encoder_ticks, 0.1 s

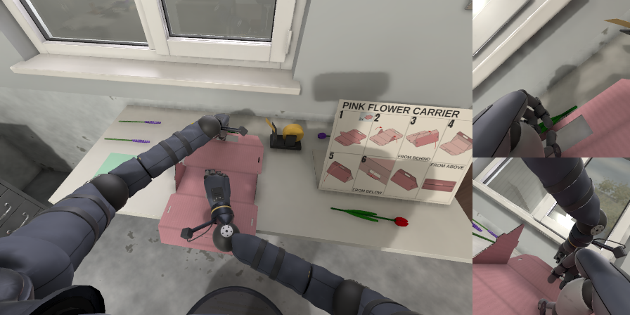R joints 20 4 -72 89 -65 -50 87, 492 153 790, 72 29 -64, 60 23 77, 15, tips 15 26 125, 15 68 125, 6 44 74, -10 40 66, -22 39 60. L joints 49 23 -55 75 14 -55 49, 709 138 801, 24 0 -97, -97 2 -24, 0, tips 18 -37 106, 18 -58 107, 6 -44 66, -10 -40 58, -21 -40 54. Torso joints 656. Base. Head 8 50. Camera 126 10 1363, 64 9 -77, 14 -99 0
2276,2098,1228,3057,1303,1480,3039,15,15,26,125,15,68,125,6,44,74,-10,40,66,-22,39,60,2601,2311,1424,2906,2207,1422,2602,0,18,-37,106,18,-58,107,6,-44,66,-10,-40,58,-21,-40,54,656,0,0,2048,2139,2617

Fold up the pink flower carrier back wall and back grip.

2276,2097,1227,3044,1299,1481,3047,34,14,6,126,15,68,125,6,44,74,-10,40,66,-21,39,60,2575,2348,1423,2999,2131,1419,2665,0,19,-48,99,21,-47,101,6,-44,63,-10,-41,57,-21,-41,52,656,0,0,2048,2139,2617
